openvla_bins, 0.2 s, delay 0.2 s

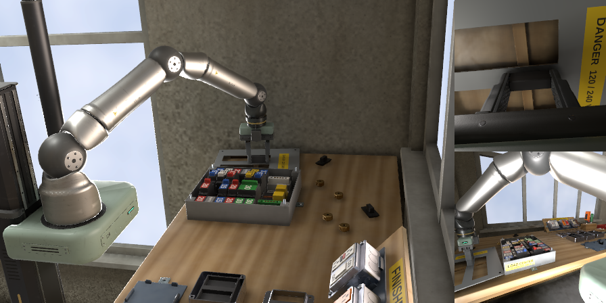R 106 23 1802, 7 93 36, 99 -2 -15, 50. Camera 703, -7 -93 -36

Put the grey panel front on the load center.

127 107 120 128 128 128 92
